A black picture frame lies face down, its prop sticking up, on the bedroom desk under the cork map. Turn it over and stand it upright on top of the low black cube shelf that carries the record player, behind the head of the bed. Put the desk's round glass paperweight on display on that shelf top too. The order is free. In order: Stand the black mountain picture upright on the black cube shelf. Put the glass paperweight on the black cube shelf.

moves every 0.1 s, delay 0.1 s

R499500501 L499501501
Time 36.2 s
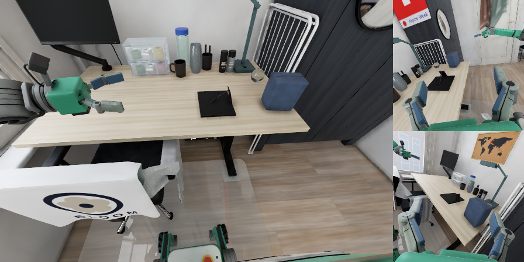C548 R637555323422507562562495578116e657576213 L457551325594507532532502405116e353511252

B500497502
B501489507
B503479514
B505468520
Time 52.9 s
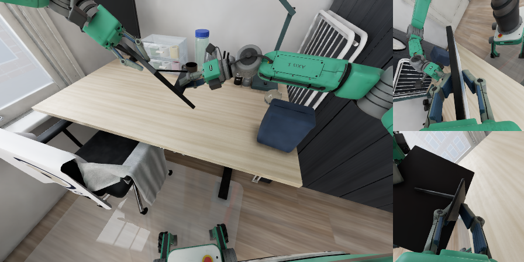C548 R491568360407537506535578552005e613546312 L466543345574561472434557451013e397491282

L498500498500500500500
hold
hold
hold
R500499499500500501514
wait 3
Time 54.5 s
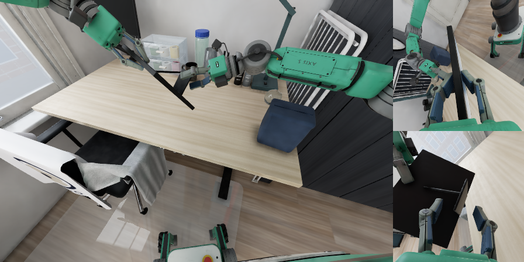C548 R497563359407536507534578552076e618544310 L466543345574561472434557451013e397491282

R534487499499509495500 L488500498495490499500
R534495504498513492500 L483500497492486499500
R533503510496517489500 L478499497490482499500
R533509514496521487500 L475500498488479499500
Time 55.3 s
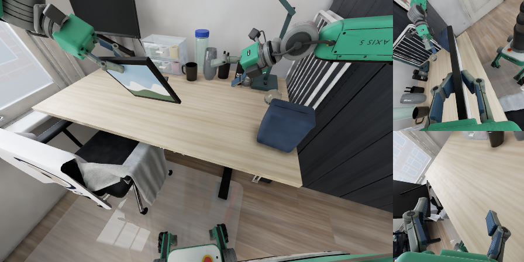C548 R527563366432561540572567520107e632516296 L451544344583555494468538413013e383487270

R535513517496524486500e492484500 L475501498487478499500
R536513517495524485500 L475501498487478499500
R537514517495524485500 L474501498487478499500
R537517517496524486500 L474501497487477499500
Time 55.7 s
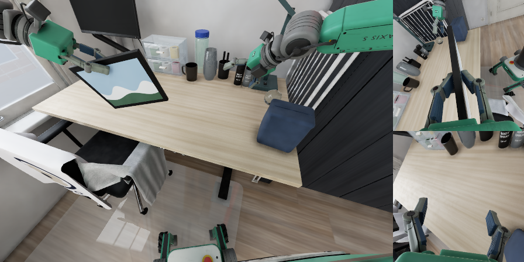C548 R541568373459574554584553492107e628507295 L441545344583555509497521402013e378483261

R540521518496524486500 L474501497487477500500
R543525519495523486500 L474501497487478500500e502488483
R545528520495522486500 L474501498487478499500
R546530521496522486500 L474501498487478499500
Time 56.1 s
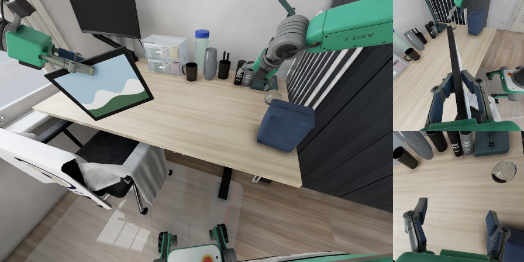C548 R562577383500583556584531455107e621504300 L428546343576559528536498407013e378477252

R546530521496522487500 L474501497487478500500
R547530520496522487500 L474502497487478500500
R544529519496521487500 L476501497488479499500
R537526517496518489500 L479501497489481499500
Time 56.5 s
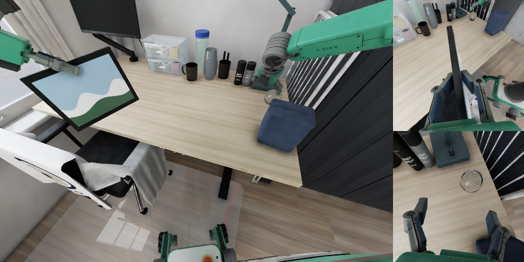C548 R580588392530583547571514431107e612509307 L419547343566564539562482423013e383470247

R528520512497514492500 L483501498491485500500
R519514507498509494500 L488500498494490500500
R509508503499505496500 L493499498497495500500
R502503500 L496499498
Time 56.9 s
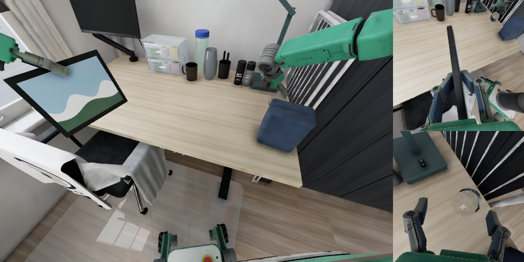C548 R597598399553579532551501414107e603518314 L410547342555571544580471447013e389466245

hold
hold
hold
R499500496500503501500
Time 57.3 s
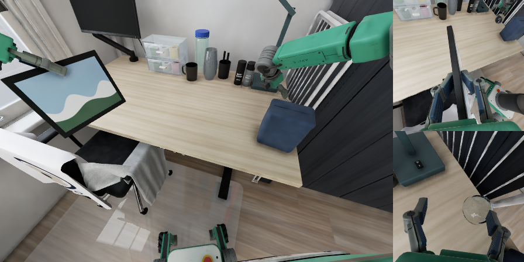C548 R598599399554578531550500413107e602519315 L409547342554571544580471448013e389466245

R499499493500507501500
R500499489500513501500
R500500484499517502500
R501501481499520503500
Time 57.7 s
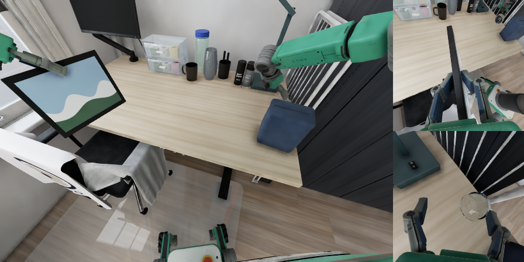C548 R598599397556579525540500408107e601520315 L409547342554571544580471448013e389466245

R502503481499522503500
R505508484499519502500
R509512488499514502500
R513518492499508501500
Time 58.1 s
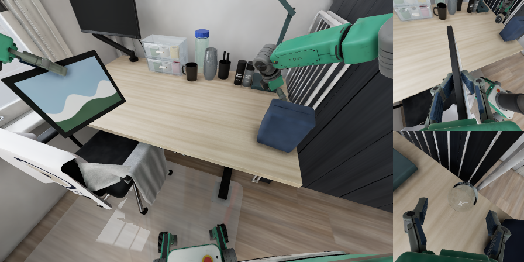C548 R598601390558581508514500401107e600522316 L409547342554571544580471448013e389466245

R515522495500504500500
R515522498
R514520499
R511517499
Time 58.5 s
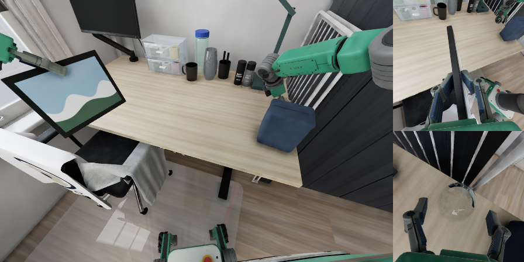C548 R605610388557582501503500400107e601528316 L409547342554571544580471448013e389466245

R508513499
R505508499
R503505499500500500460
R501502499500500500460
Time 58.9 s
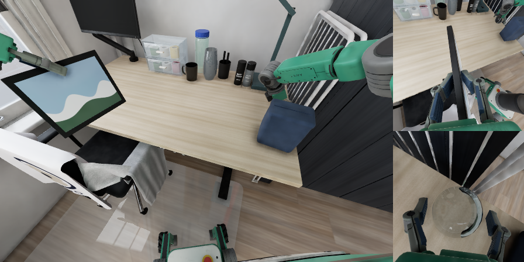C548 R609616388557582501503499400107e602532316 L409547342554571544580471448013e389466245

R500500499500500500460
hold
R499499499501500500460
R499500498500500500460
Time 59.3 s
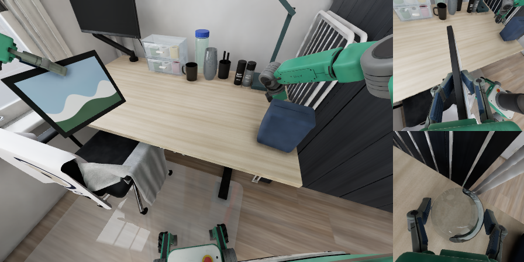C548 R610617388557582501503499400098e602532316 L409547342554571544580471448013e389466245

R499500498500500500490
R499500498500500500490
R499500498500500500490
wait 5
R499495498
R498489498
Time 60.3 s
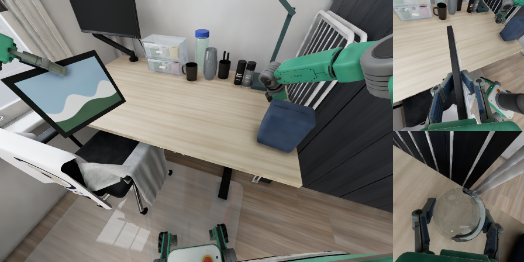C548 R610617388557582501503499400086e602532316 L409547342554571544580471448013e389466245

R495477498501497500500
R488468496501493500500
R480458493500488500500
R473453491500484500500
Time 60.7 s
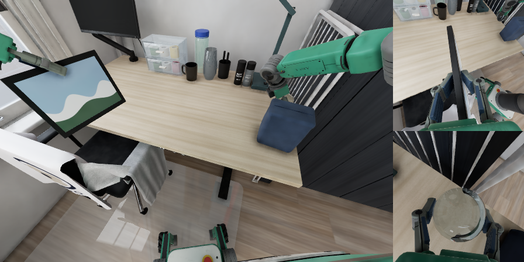C548 R606608387557582506511500401086e604526314 L409547342554571544580471448013e389466245

R469451489500481500500
R466452488500479500500
R464453488500478500500
R463455488499478500500
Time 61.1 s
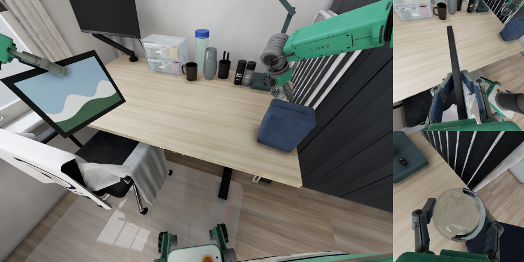C548 R593587383552582523540500408086e609509308 L409547342554571544580471448013e389466245

R462461488499477500500
R461468488500476500500
R460478487500475500500
R458486486500474500500
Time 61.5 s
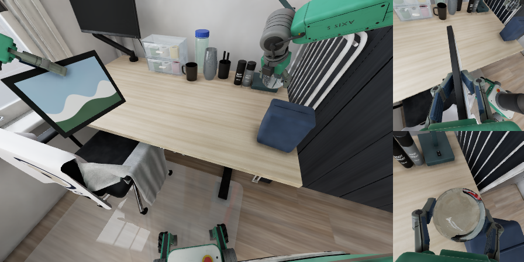C548 R577573378541582540570500428086e611498302 L409547342554571544580471448013e389466245

R457492486500473500500
R456494485500473501500
R457495485500473501500
R457495485500473501500
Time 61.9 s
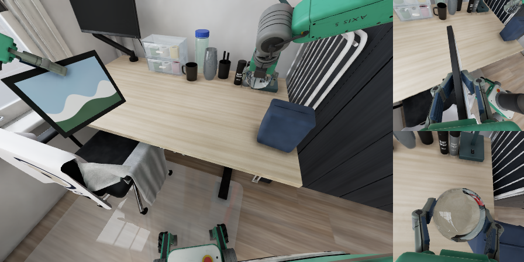C548 R558570372522582553593500462086e611494300 L409547342554571544580471448013e389466245

R457495485500473500500
R456494485500473500500e500504502
R456494485500473501500e499505503
R457495485500474501500
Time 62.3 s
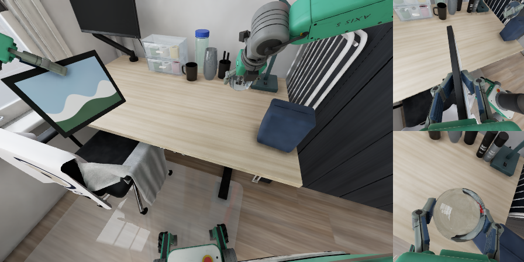C548 R539568366499582557600500503086e611494300 L409547342554571544580471448013e389466245

R457495484500473501500
R457495484500473501500
R462495486501476500500
R468496488500480500500
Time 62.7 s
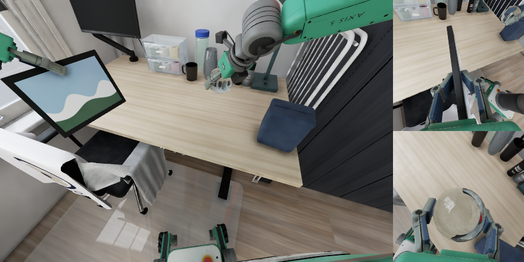C548 R521567359476582551591500542086e608495301 L409547342554571544580471448013e390466245

R477497491500486501500
R485497494500491501500
R493497496
hold
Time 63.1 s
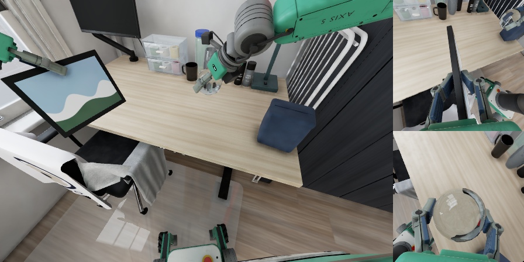C548 R512566356466582546581500559086e606496303 L409547342554571544580471448013e390466245

hold
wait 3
R500498499
hold
hold
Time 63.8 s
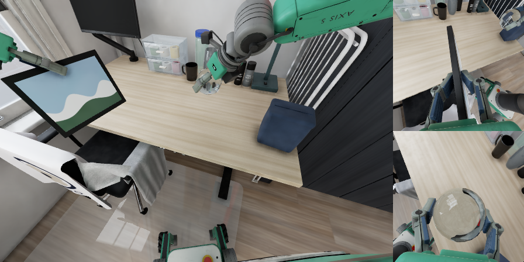C548 R512566357466582546581501559086e606496303 L409547342554571544580471448013e390466245

hold
B499499498
B495499494
B490498488
R500497497 B485498481
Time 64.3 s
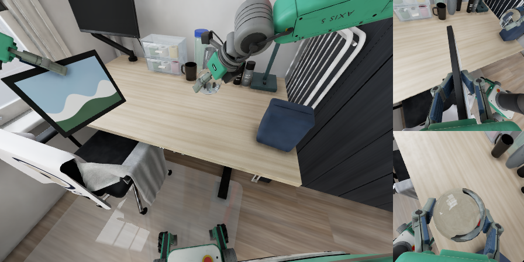C548 R512566356466582546581501559086e606496303 L409547342554571544580471448013e390465245

B479497474
B474496467
B470495461
B465496456
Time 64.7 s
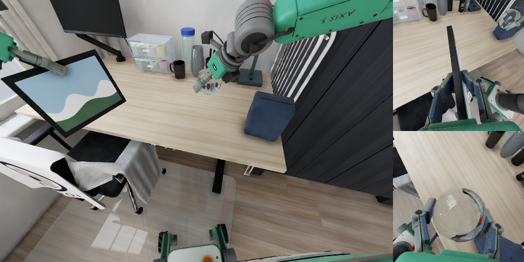C548 R512566356466582546581501559086e606496303 L410547342554571544580471448013e390465245

B461496450
B457495444
B453494440
B449494435
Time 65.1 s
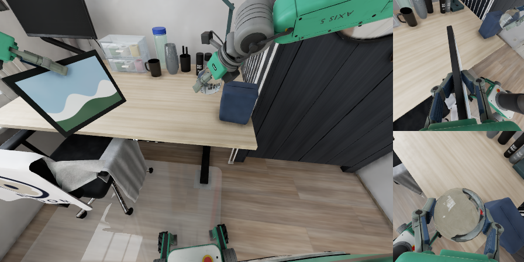C548 R512566357466582546581500559086e607496304 L410547343555571544580471448013e391465246

B446494431
B443494428
B440494425
B438494422
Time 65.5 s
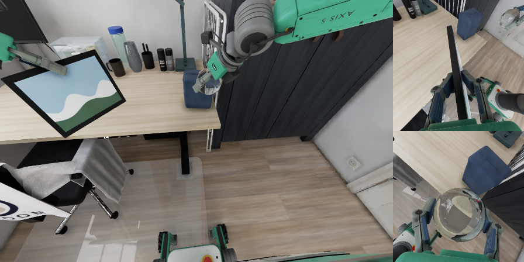C548 R512566356466582546581501559086e605496303 L409547342554571544580471448013e389465245

B437494420
B435494418
B434494417
B434494417
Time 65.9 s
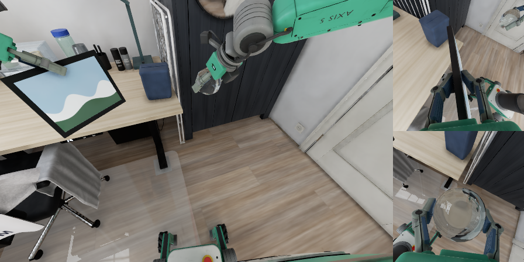C548 R511566356466582546581501559086e608496296 L409547342554571544580471448013e391465245

B435494417
B435494417
B436494419
B437494421
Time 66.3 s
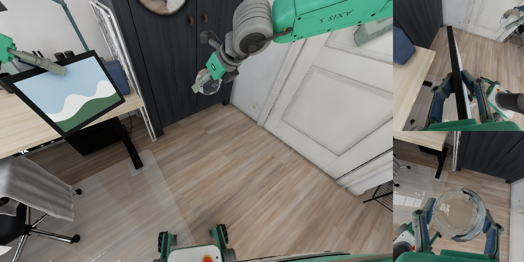C548 R511566356466582546581501559086e604496303 L409547342554571544580471448013e388466245

B439494422
B441494425
B444494428
B447495432
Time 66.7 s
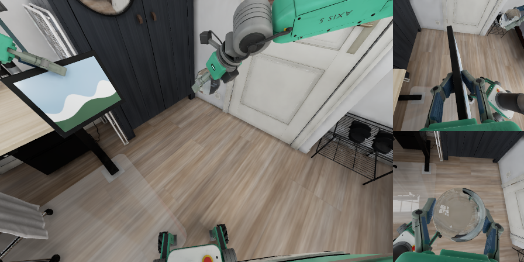C548 R511566357466582546581501559086e604496304 L409547342554571544580471448013e388466245

B450495437
B454495441
B458495446
B462495451
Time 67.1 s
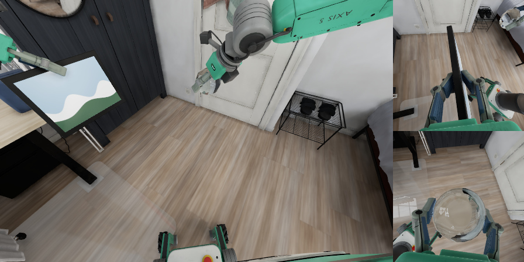C548 R511566357466582546581501559086e604496304 L409547342554571544580471448013e388466246

B466495457
B471497464
B476497469
B481497475
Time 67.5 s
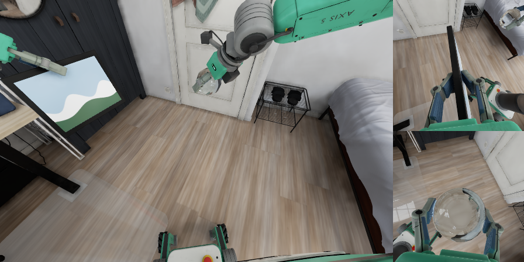C548 R512566356466582546581501559086e607496300 L409547342554571544580471448013e391465244

B486497482
B491498489
B496499495
B500499496
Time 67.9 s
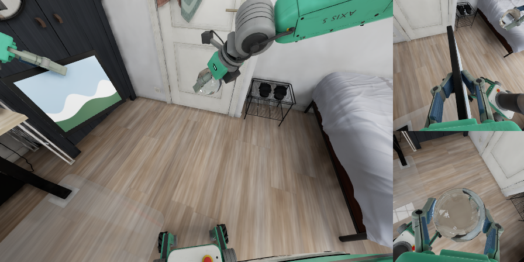C548 R512566356466582546581501559086e607496303 L410547342554571544580471448013e390465244

B502498493
B504495488
B505492482
B506489477
